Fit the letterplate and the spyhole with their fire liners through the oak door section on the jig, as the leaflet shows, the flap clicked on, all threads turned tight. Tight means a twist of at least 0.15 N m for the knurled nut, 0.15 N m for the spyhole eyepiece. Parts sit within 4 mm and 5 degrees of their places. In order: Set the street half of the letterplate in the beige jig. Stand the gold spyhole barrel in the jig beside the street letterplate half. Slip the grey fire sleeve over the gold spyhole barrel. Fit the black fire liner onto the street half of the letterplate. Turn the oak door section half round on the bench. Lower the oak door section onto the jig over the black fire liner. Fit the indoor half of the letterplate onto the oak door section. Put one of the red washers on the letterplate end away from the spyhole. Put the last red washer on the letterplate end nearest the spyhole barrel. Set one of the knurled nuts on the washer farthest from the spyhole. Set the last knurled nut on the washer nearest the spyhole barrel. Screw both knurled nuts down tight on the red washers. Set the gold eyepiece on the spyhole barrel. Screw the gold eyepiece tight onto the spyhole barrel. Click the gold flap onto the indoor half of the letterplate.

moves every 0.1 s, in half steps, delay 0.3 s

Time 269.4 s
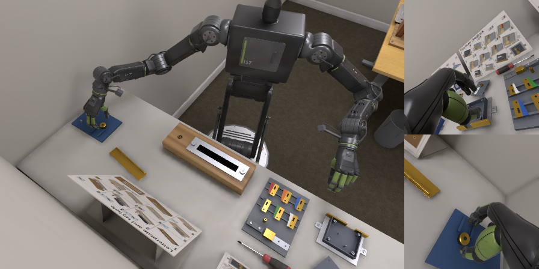C555 R391736430500600500446500416041t515520624i523575625m506576625r490540565l479539559e458708497 L624710344484587453528550582032t515477625i524429625m506429625r490460566l478461560e688696442

R503512501l500500501
hold
hold
hold
R501498502t500505500i500496500m500496500
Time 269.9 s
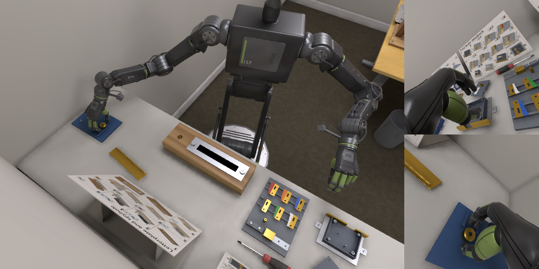C555 R391742430500600500446500416040t515520624i523575625m506574625r490540566l478540560e459709497 L624710344484587453528550582032t515477625i524429625m506429625r490460566l478461560e688696442

hold
Ri500496500m500496500
Rt500503500i500496500m500496500
Rt500503500i500496500m500496500
Ri500496500m500496500
Rt500503500i500496500m500496500
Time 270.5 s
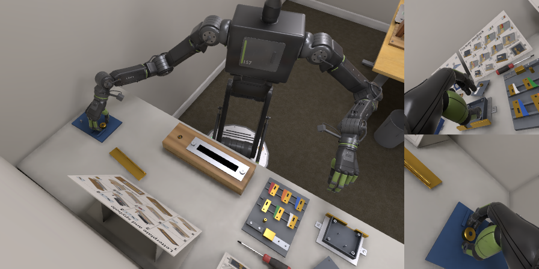C555 R391742430500600500446500416032t515524624i523571625m506570625r490540566l478539560e459709497 L624710344484587453528550582032t515477625i524429625m506429625r490460566l478461560e688696442

Rt500503500i500496500m500496500
Rt500498500i500496500m500501500
Rt500502500i500499500m500499500
Rt500508498i500498499m500496498r500500498l501500498
Rt501512498i500498499r500500497
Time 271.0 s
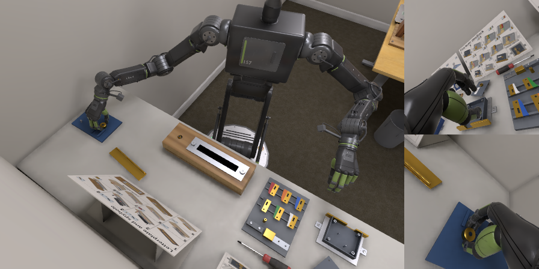C555 R391742430500600500446500416025t515526624i524565625m506566625r490540566l478539560e459709497 L624710344484587453528550582032t515477625i524429625m506429625r490460566l478461560e688696442

R501490502t501508498l501500497
R501478502t501508498i499496499m500496499r500500497
R503466501r500500497l501500498
R503460501t500509498i499495499m500494499r500500497l501500498
R501468502r500500497l500500498
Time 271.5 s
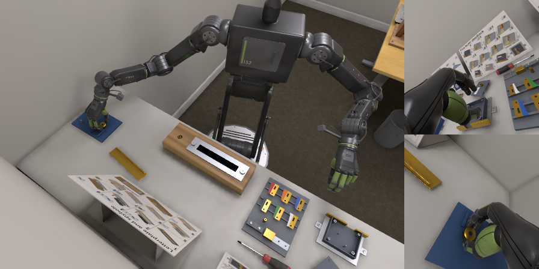C555 R391741431500600500446500416023t515528624i524565625m506565625r490540564l479540557e459709497 L624710344484587453528550582032t515477625i524429625m506429625r490460566l478461560e688696442

R500482500t501510498i499495499l500500498
Rr500501497l500500498
Rl500501498
Rt501511497i499494498r500501498l500501498
R501486502m500494497r500501498
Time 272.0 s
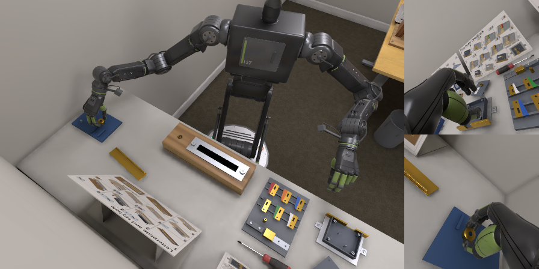C555 R391735430500600500446500416022t515528624i523565625m506565626r490540560l479540554e457707498 L624710344484587453528550582032t515477625i524429625m506429625r490460566l478461560e688696442

R501466502l500501499
R501448502t501512497r500501499l500501499
R502440504r500501499
R503438501t501513497r499501499
R501438502m499494498
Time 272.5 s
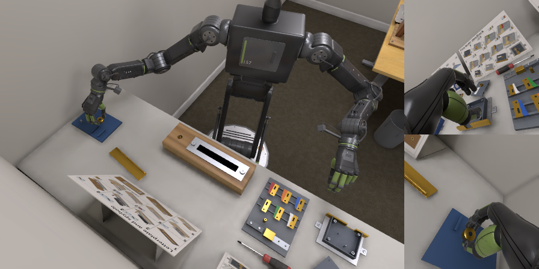C555 R391730430500600500446500416022t515527624i523564625m507564625r490542557l478541551e457706498 L624710344484587453528550582032t515477625i524429625m506429625r490460566l478461560e688696442

R501438502
R501436502r500501500
R503440501
R503448501
R501462502
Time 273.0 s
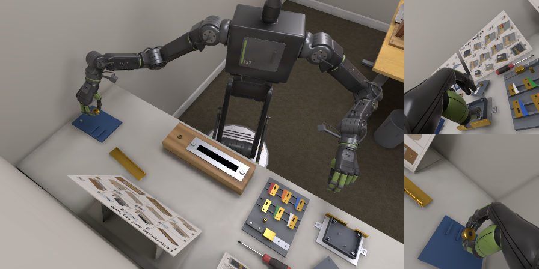C555 R391714430500600500446500416022t515528624i523564625m506564625r489543556l478542551e452700497 L624710344484587453528550582032t515477625i524429625m506429625r490460566l478461560e688696442

R501480502
hold
hold
hold
R503494497500498500500
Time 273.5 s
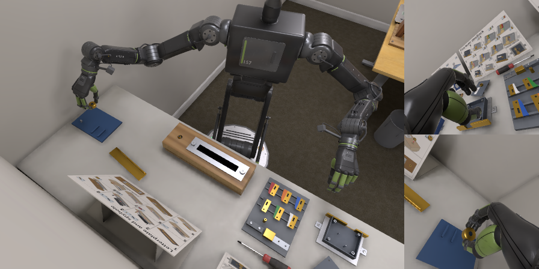C555 R391705430500600500446500416022t515528624i523564625m506564625r490543556l478542551e448694497 L624710344484587453528550582032t515477625i524429625m506429625r490460566l478461560e688696442

R506490484497490503500
R512482467490480508500e497494497
R520474448486470512500e494488500
R528462436480464515500e491482504
R536454426472458516500e489478505
R546446418465456515500e490476506
R554438417459458515500e490476506
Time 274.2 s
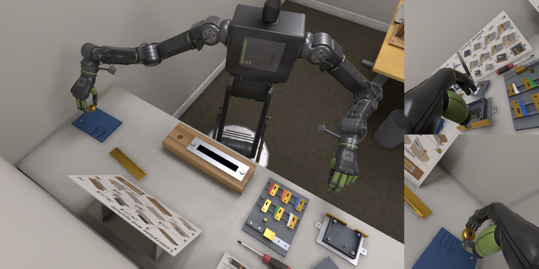C555 R393702423495600494458492409022t515528624i523564625m506564625r490543556l478542551e447692496 L624710344484587453528550582032t515477625i524429625m506429625r490460566l478461560e688696442

R559430419452460514500e491480510
R560426425448466511500e493484509
R554426436447476509500e496486510
R547428448447484507500e497486514
R538436460450492506500t500513496e497488514
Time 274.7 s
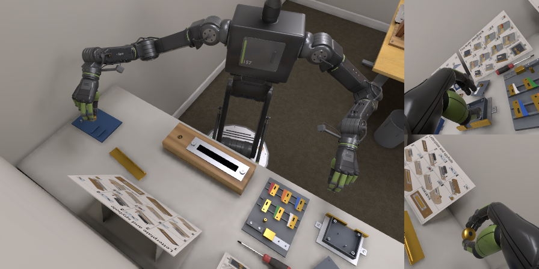C555 R405687400490590459498458409022t515528624i523564625m506564625r490543556l478542551e444686498 L624710344484587453528550582032t515477625i524429625m506429625r490460566l478461560e688696442

R524446470458498504500e498492512
R514456477465504504500e499498503
R505464485470506502500e501502502
R501476491477506501500e503506501
R498484496484506502500e502506499
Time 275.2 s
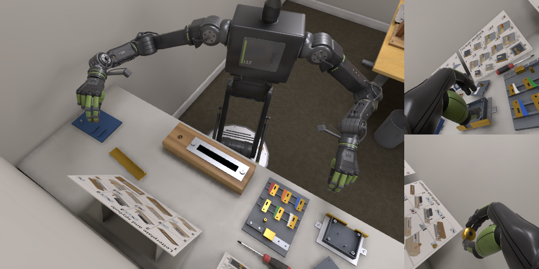C555 R416669385492563423513424436022t515528624i523564625m506564625r490543556l478542551e443681501 L624710344484587453528550582032t515477625i524429625m506429625r490460566l478461560e688696442

R499492498492504501500
R502496499496502502500 L502498504
R503496501
hold
R502496504
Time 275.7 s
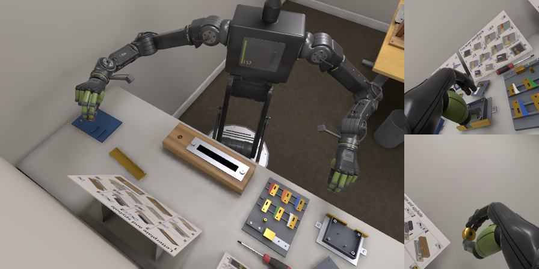C555 R415663381486548413511414450022t515528624i523564625m506564625r490543556l478542551e443682501 L624710344484587453528550582032t515477625i524429625m506429625r490460566l478461560e688696442

hold
R499496503499502498500
R492494506497506497500
R482488508495512498500
R473482509490516498500
R465476510485522495500
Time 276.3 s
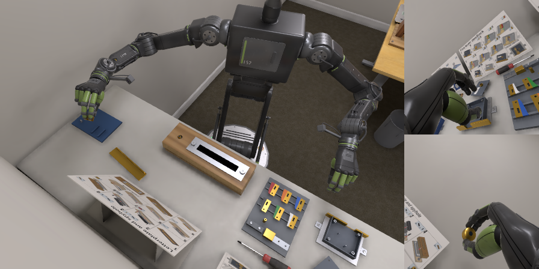C555 R415662381485547413510413451022t515528624i523564625m506564625r490543556l478542551e444682501 L624710344484587453528550582032t515477625i524429625m506429625r490460566l478461560e688696442

R460470513482526494500
R462462512481526495500
R471462508481522495500e492470506
R483470505485516495500e486444512
R493472503487510499500e483418516
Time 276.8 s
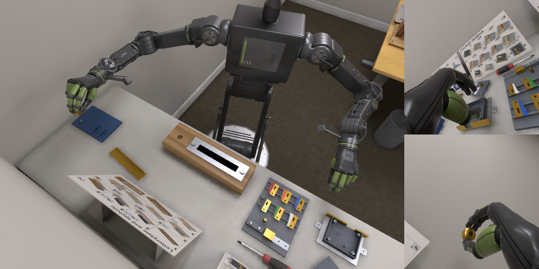C555 R405656383470538412498408461022t515528624i523564625m506564625r490543556l478542551e443682503 L624710344484587453528550582032t515477625i524429625m506429625r490460566l478461560e688696442

R493476505488510498500e484406509
R495478504491508499500e488396503
R498480501491506499500e493406494 Le500502500
R502480499491506499500
R506474498488506498500e498464486
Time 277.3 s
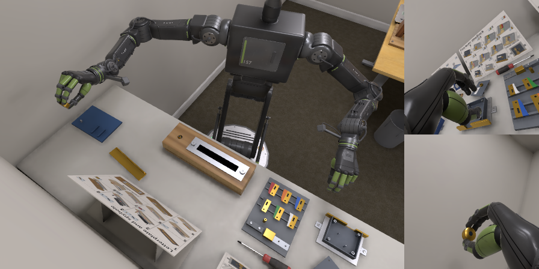C555 R400649384460527412490404474022t515528624i523564625m506564625r490543556l478542551e440666505 L624710344484587453528550582032t515477625i524429625m506429625r490460566l478461560e688696443

R507462497482508499500e499468481
R518456490478506498500e499462472
R532454484475502497500e501452461
R542458482473498498500e503454460
R547468483478496498500e503464462
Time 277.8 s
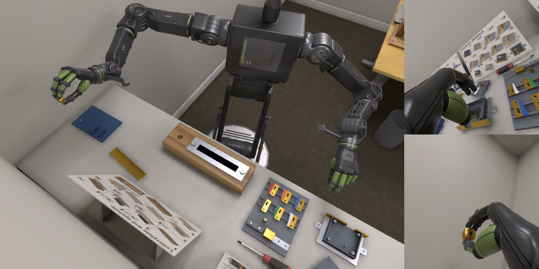C555 R401642382456517412488402487022t515528624i523564625m506564625r490543556l478542551e439649502 L624710344484587453528550582032t515477625i524429625m506429625r490460566l478461560e688696443

R546476485481494497500e505466465
R539482490484492498500e505472472
R530490494489494500500e504482479
R518494497494496500500e503490486
R509494501
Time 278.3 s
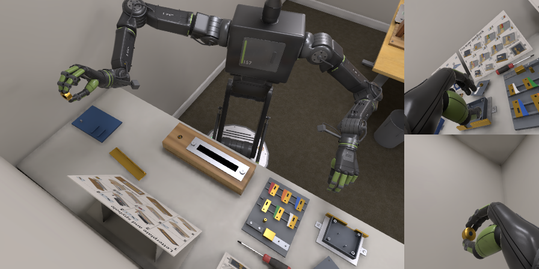C555 R412633377459500409485401507022t515528624i523564625m506564625r490543556l478542551e440639492 L624710344484587453528550582032t515477625i524429625m506429625r490460566l478461560e688696443

hold
hold
R501498502
hold
R502498504
R497496508502504499500
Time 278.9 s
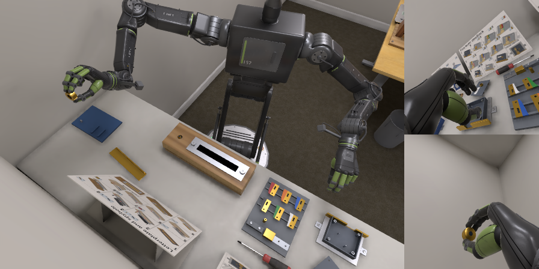C555 R415632376461496408485402511022t515528624i523564625m506564625r490543556l478542551e440636489 L624710344484587453528550582032t515477625i524429625m506429625r490460566l478461560e688696443

R492494512502506499500
R487494516502508499500
R482494520504512498500
R478492524506516498500
R475490528507518495500
R471494534507522495500
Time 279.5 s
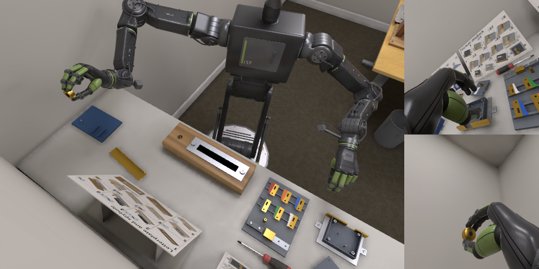C555 R412632378456498410484402510022t515528624i523564625m506564625r490543556l478542551e440638492 L624710344484587453528550582032t515477625i524429625m506429625r490460566l478461560e688696443

R469496539508524494500
R466498543510526494500
R464502543511528491500
R465506545511530489500
R467512546512530488500
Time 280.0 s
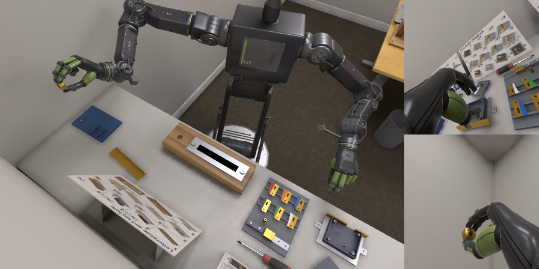C555 R405631386442506419482402506022t515528624i523564625m506564625r490543556l478542551e439642499 L624710344484587453528550582032t515477625i524429625m506429625r490460566l478461560e688696443

R466518549515532485500
R465530551517536478500
R470548554521536467500
R482562544522530460500
R496556526520520466500
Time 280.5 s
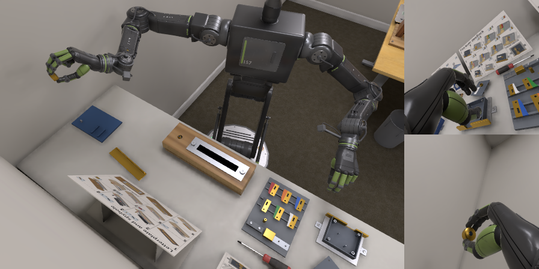C555 R394635399423522439472404501022t515528624i523564625m506564625r490543556l478542551e439655505 L624710344484587453528550582032t515477625i524429625m506429625r490460566l478461560e688696443

R502538514514512477500
R506530508509506481500t502513497i499493498e501536491 Le500500500
R512540502512502476500e502594480
R529570486517494463500e507614460 L501498502
R554606464525480451500e514604451
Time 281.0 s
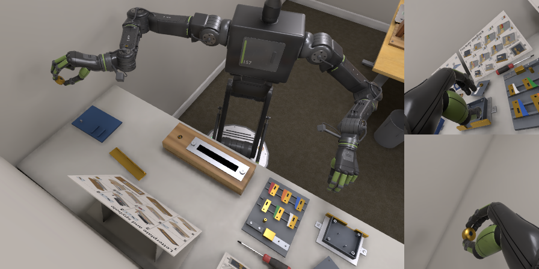C555 R389650409423553464445417494022t515528624i523564625m506564625r490543556l478542551e439654505 L624710344484587453528550582032t515477625i524429625m506429625r490460566l478461560e688696443

R591630438533462445500e521596446
R638640410539442447500e524582434
R678622397541428457500e527566424
R698590404538422467500e529552414
R692552424532424478500
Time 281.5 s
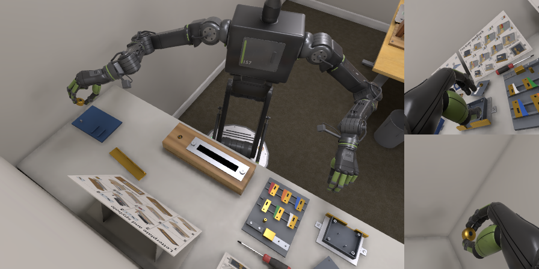C555 R402675402454583470422445470022t515528624i523564625m506564625r490543556l478542551e442680495 L624710344484587453528550582032t515477625i524429625m506429625r490460566l478461560e688696442

R675526446527430487500
R654508464521436493500
R636498478517442495500
R616492488514448498500
R597488494513456499500
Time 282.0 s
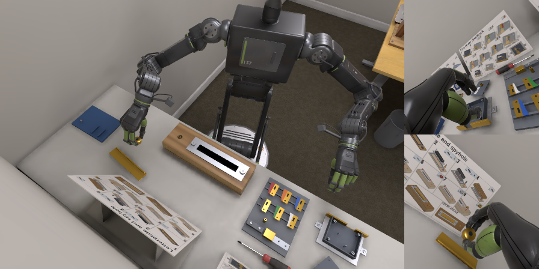C555 R452698380495599485454484413022t515528624i523564625m506564625r490543556l478542551e449692473 L625710344484587453528550582032t515477625i524429625m506429625r490460566l478461560e688696443

R580486499511462500500
R562488502506470500500e510488468
R546490502504478500500
R528492504504486500500
R512496504502494499500
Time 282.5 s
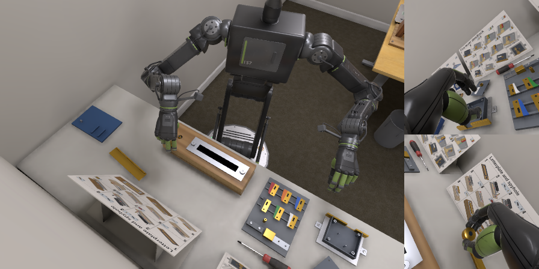C555 R483696376500600498498498400022t515528624i523564625m506564625r490543556l478542551e455692457 L625710344484587453528550582032t515477625i524429625m506429625r490460566l478461560e688696443

hold
R499498503499500498500
hold
hold
Rt500513496m500495498
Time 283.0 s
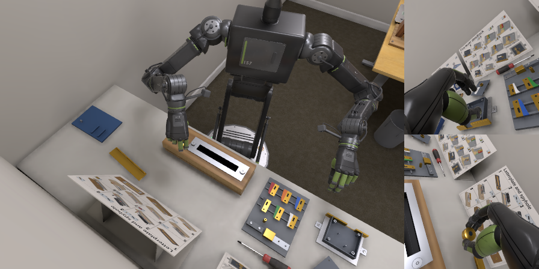C555 R490695376500600500510500401022t515528624i523564625m506564625r490543556l478542551e457690453 L625710344484587453528550582032t515477625i524429625m506429625r490460566l478461560e689696443

hold
R497498503
hold
R497498503
hold
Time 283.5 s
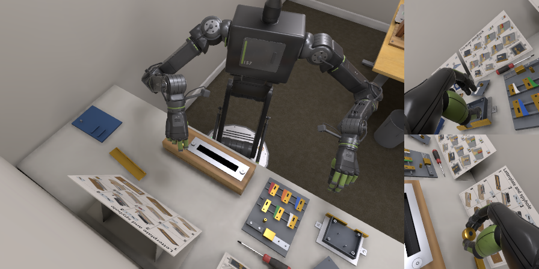C555 R490695377500600500510500401021t514528624i523564625m506565625r490543556l478542551e457691454 L625710344484587453528550582032t515477625i524429625m506429625r490460566l478461560e688696443

hold
B500501499
B501507492
B504519480
B507532466
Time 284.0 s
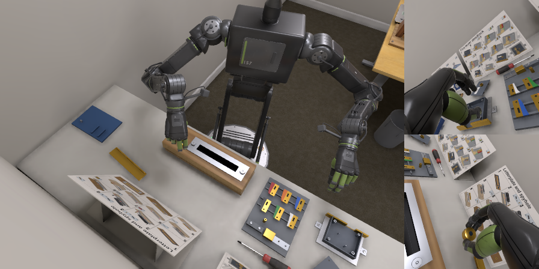C555 R490695377500600500510500401021t514528624i523564625m506565625r490543556l478542551e456691454 L625710344484587453528550582032t515477625i524429625m506429625r490460566l478461560e688696443

B509543454
Rt502512497 B511549447
B512553444
B512552445
B511546450
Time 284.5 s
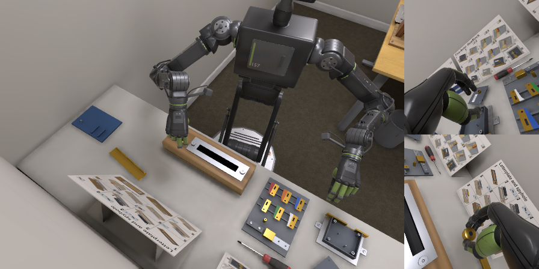C555 R491695380500600500499500400021t514528624i523564625m506565625r490543556l478542551e465691459 L621710332479587455538550578032t515477625i524429625m506429625r490460566l478461560e695696426

B509537459
B505526471
B502513486
hold
hold
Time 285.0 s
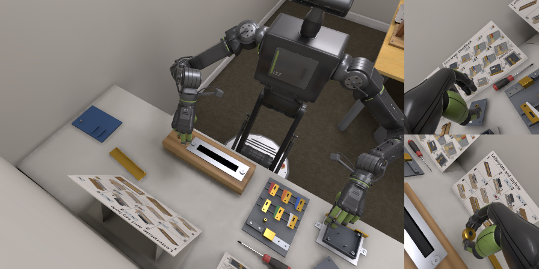C555 R496695383500600500481500402022t515528624i523564625m506565625r490543556l478542551e485691468 L615710312471587460551550570032t515477625i524429625m506429625r490460566l478461560e704696391

R499498503
hold
hold
hold
hold
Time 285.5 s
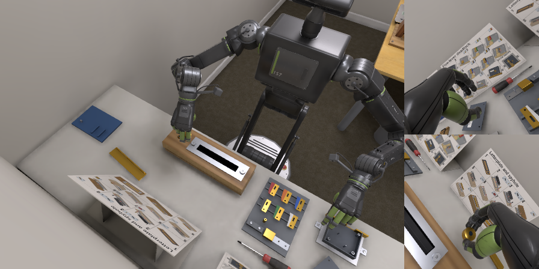C555 R495695385500600500479500402022t515528624i523564625m506565625r490543556l478542551e487691469 L613710313470587460552550569032t515477625i524429625m506429625r490460566l478461560e705696386

hold
R494490511500492500500
R491482519500484500500
R487486525499476498500
R483496531499470498500
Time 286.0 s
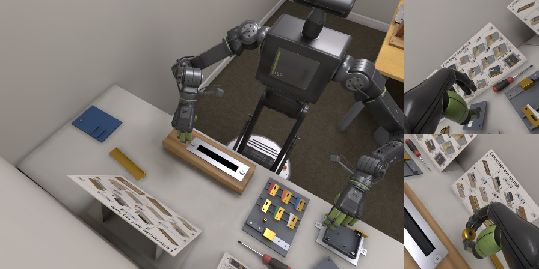C555 R496695385500600500480500402022t515528624i523564625m506565625r490543556l478542551e487690468 L614710312470587460552550569032t515477625i524429625m506429625r490460566l478461560e705696386

R482504534501466497500
R482508534501466497500
R482514534500466500500
R482522534500466500500
R483532533501468497500
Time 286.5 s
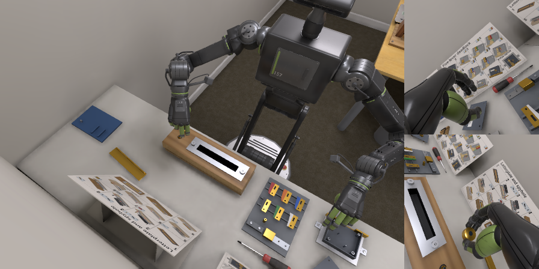C555 R491694393501600501509500400022t515528624i523564625m506565625r490543556l478542551e485689477 L614710312470587460552550569032t515477625i524429625m506429625r490460566l478461560e705696386

R483540533501468497500
R483546533502468499500
R482552534502466499500
R482558534502466499500
R485558532500468500500
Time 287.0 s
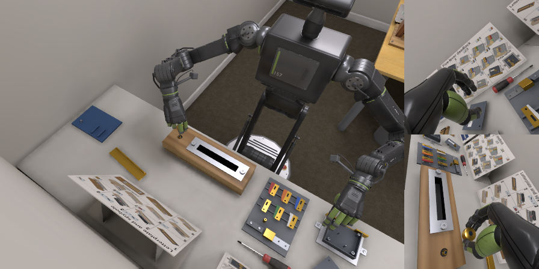C555 R487702400501600501537500407022t515528624i523564625m506565625r490543556l478542551e485690484 L614710312470587460552550569032t515477625i524429625m506429625r490460566l478461560e705696386

R490550524500478500500
R495538513500488500500
R499522507
hold
hold
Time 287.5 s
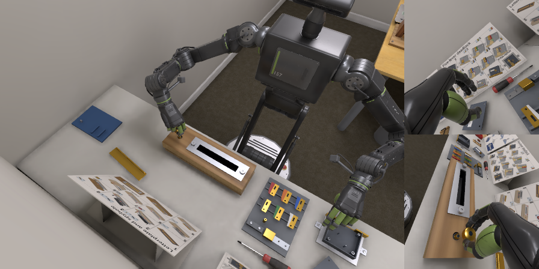C555 R482717407501600502559501419022t515528624i523564625m506565625r490543556l478542551e487693490 L614710312470587460552550569032t515477625i524429625m506429625r490460566l478461560e705696386

hold
hold
hold
R502496499
hold
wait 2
